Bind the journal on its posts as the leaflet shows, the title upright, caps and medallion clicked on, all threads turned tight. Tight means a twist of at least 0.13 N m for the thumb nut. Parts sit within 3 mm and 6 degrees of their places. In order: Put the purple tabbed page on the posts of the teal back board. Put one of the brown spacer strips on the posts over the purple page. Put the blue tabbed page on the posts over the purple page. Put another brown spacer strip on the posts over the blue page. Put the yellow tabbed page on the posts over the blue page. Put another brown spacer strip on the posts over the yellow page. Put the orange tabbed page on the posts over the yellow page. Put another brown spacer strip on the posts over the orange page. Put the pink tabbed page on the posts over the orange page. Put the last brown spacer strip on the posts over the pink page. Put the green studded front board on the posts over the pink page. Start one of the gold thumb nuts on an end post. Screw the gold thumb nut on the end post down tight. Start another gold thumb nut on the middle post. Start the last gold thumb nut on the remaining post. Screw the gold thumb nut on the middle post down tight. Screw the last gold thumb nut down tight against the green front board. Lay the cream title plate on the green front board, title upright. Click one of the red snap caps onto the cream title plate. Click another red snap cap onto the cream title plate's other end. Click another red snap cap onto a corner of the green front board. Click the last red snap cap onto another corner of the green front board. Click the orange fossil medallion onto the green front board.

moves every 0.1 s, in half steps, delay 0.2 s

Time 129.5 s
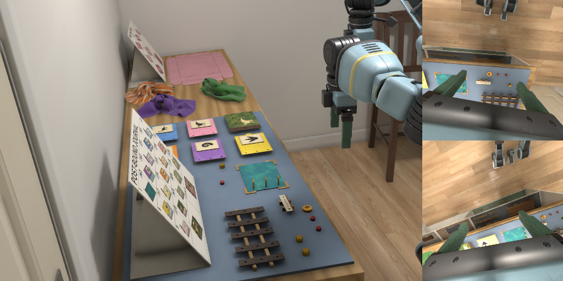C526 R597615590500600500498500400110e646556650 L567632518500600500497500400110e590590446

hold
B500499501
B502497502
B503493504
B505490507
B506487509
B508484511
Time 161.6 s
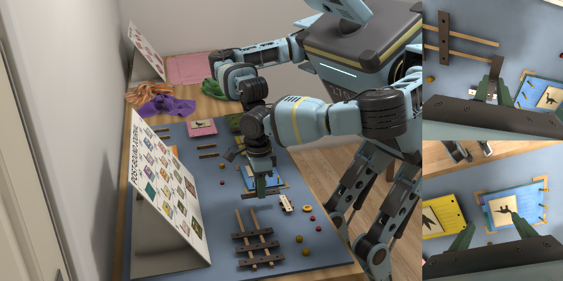C526 R518674583500600500514500401080e497621656 L516675527500600500487500599019e580604487

R498494595 L519502538
R498492595e512488595 L519500535
R496492591 L517500531
R497494583502502500500 L512500525
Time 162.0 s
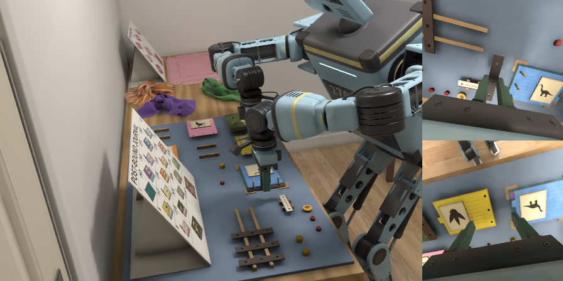C526 R517672606500600499514499401080e498618681 L521675536500600500487500599019e579603488

R498494574 L510500517
R499494558 L505500512
R498496542 L503500506
R498498528
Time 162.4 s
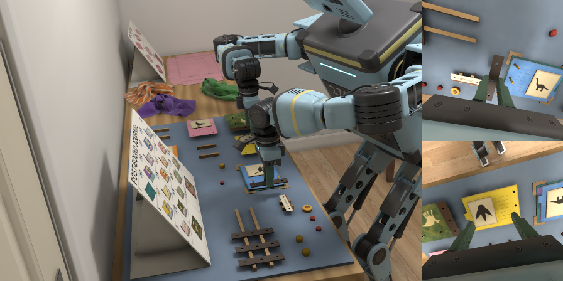C526 R517670621500600500513500401080e502617695 L523675540500600500487500599019e578603489

R499500516
hold
R500500502
hold
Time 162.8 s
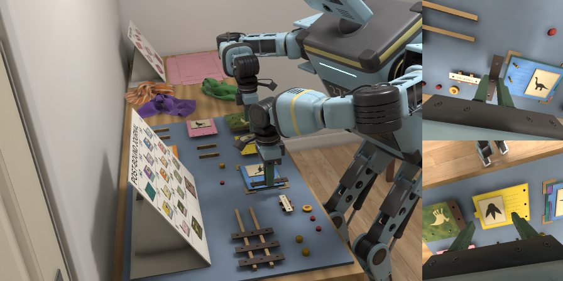C526 R516670626501600500513500401080e505617703 L523675540500600500487500599019e578603489

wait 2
R498514498 L497500516
R498528498 L495500535
R500538500498500502500 L494502543
R500542500e502512504 L493502541
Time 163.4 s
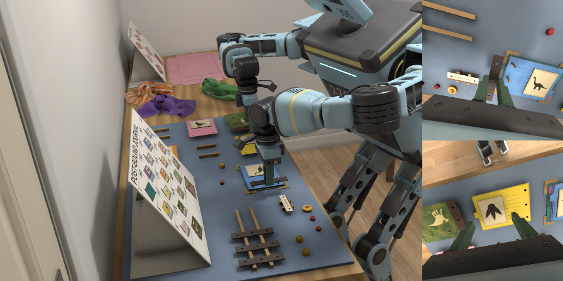C526 R516673626501600500513500401080e505618702 L523675544500600500487500599019e576603491

R500540500 L497504532
R500532500 L498504522
R500522500 L497504510
R500514500 L498504504
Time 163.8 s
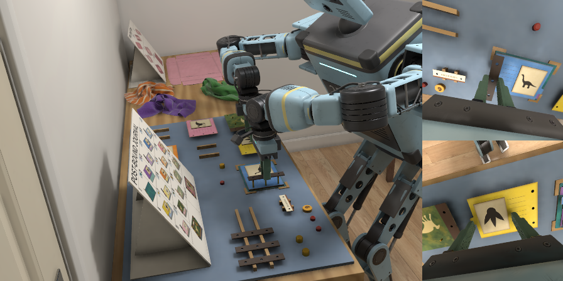C526 R516681626500600500513500401080e505621703 L522676551500600500487500599019e573603494

R500508500 L500508502
R500504500500500500478 L500510502
L500510500
L500512500
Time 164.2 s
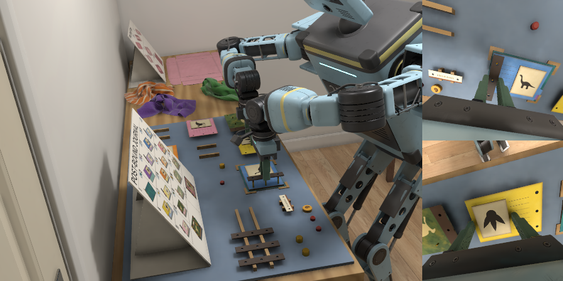C526 R516683626500600500513500401080e506622703 L521677552500600500487500599019e571604495

L500514500
L500512500
L500508498
hold
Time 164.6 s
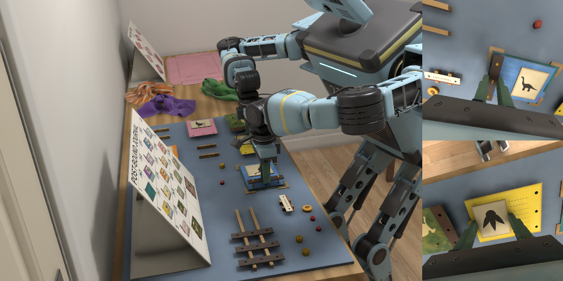C526 R516683626500600500513500401067e506622703 L521680552500600500487500599019e571605496

hold
L500500500
hold
R500496500 L500506500
R500486500 L500512500
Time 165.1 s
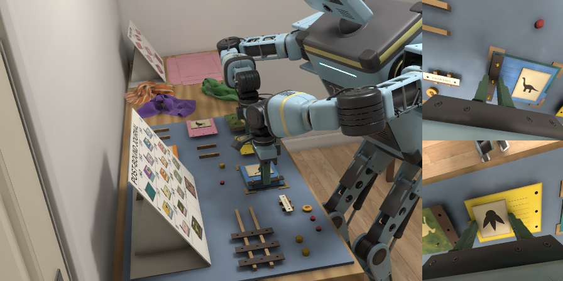C526 R516683626500600500513500401067e506622703 L522680552500600500487500599019e571606496

R500472496 L500514500
R501464490 L500512500
R500468480 L500508500
R502480474 L500504500500500500513
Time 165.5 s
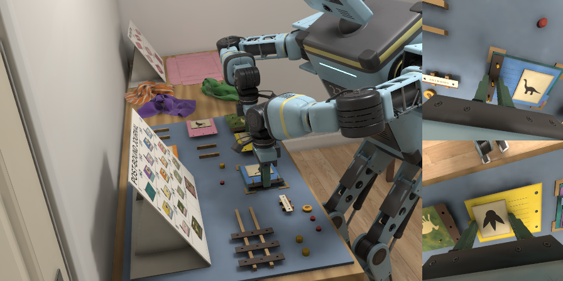C526 R516679626500600500513500401067e505621702 L522683551500600500487500599019e571607496

R501490464
R502496456500498500500
R502498454 L500494500
R500500454 L500486500
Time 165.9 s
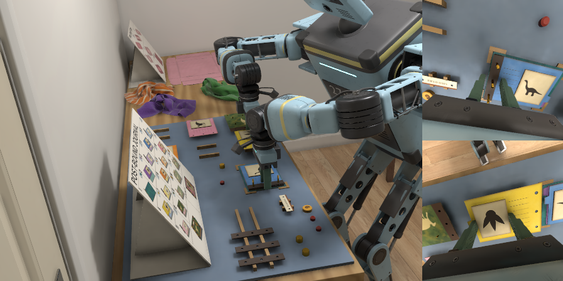C526 R517675617500600500514500401067e501620693 L522684552500600500487500599032e571608496

R502500454e486496451 L500474500
R502500454 L500464498
R502500454 L497460490
R502500454 L494464480500500500504
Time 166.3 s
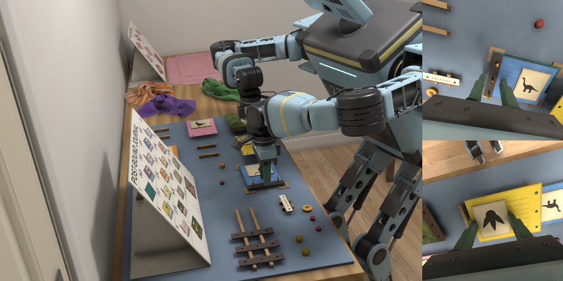C526 R517675607500600500514500401067e498620682 L522678551500600500487500599032e572605495

R502500454 L491474461
R502500454500500498500 L487482441e524486478
R502500454 L481492419
R502500454 L476498406
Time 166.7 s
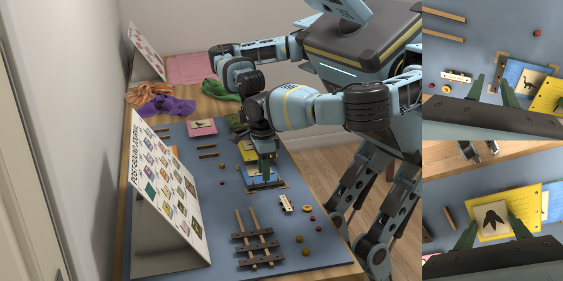C526 R517675597500600500514500401067e497621672 L519672543500600500487500599036e575602492

R502500458 L475500398
R501498464 L475500398
R500498472 L475500400
R500500478 L476500402
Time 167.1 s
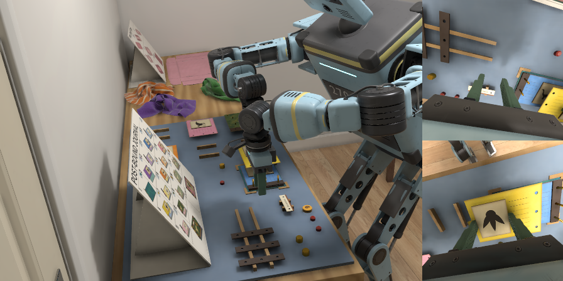C526 R518675588500600500514500401067e497621662 L514672522500600500487500599036e581603486

R501500486 L478500408
R501500492 L481500419
L485500437
L488500453
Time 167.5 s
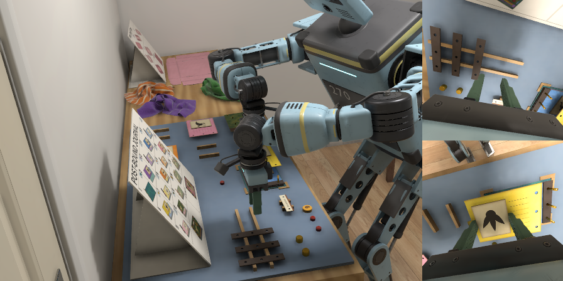C526 R518675584500600500514500401067e497622659 L509672502500600500487500599036e583606485

L493500470
L497500484
L497500492
hold
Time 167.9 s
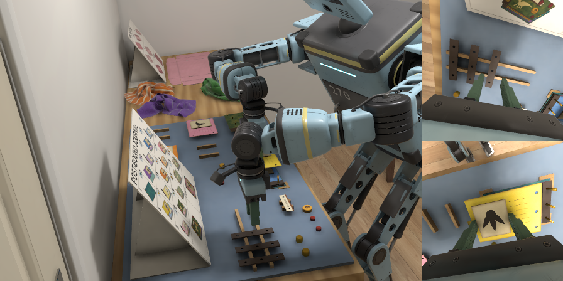C526 R518675584500600500514500401067e497622659 L507672494500600500487500599036e583606485

hold
hold
hold
R501500484 L498512500
R501500466 L498524500
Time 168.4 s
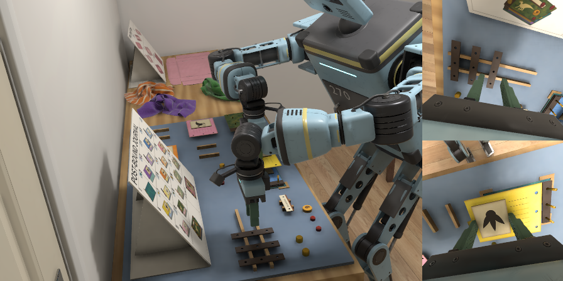C526 R518675584500600500514500401067e497622659 L507672494500600500487500599036e583606485

R500502458e505494459 L498534500
R501504460 L496536500
R501504468 L496532502
R502504478 L500528502
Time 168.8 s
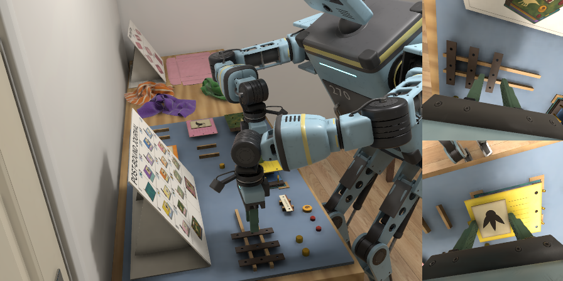C526 R518676576500600500514500401067e498621651 L506678494500600500487500599036e582610486

R501504488 L500518500
R500506496 L500510500
R498508500 L500506500
R500508500 L500504500500500500474
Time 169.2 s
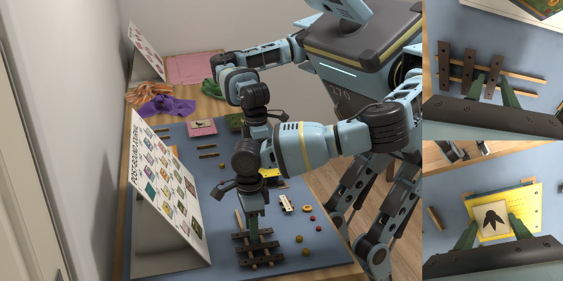C526 R518677573500600500514500401067e498622648 L506683494500600500487500599036e581612486

R500510500
R500512500
R500514500
R500514500
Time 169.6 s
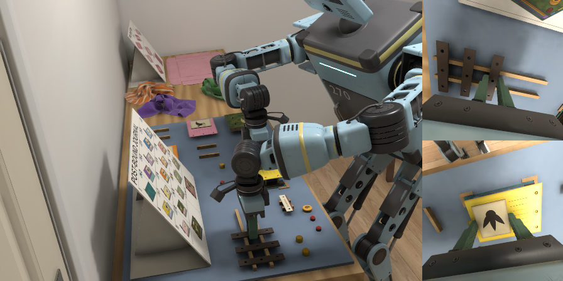C526 R518679573500600500514500401067e499623648 L506683494500600500487500599019e581612486

hold
hold
hold
R500508500 L500494500e500492500
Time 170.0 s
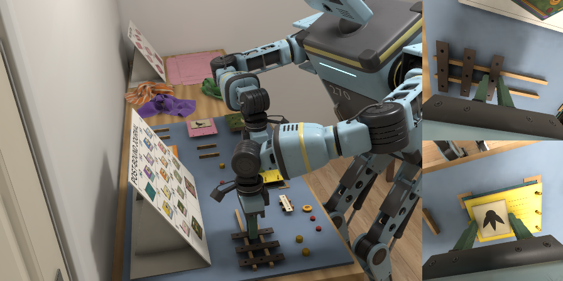C526 R518681573500600500514500401067e499624648 L506683494500600500487500599019e581612486

R500516500 L500484502e500484500
R500514500 L503472506
R500506500500500500513 L505464510
L508470519
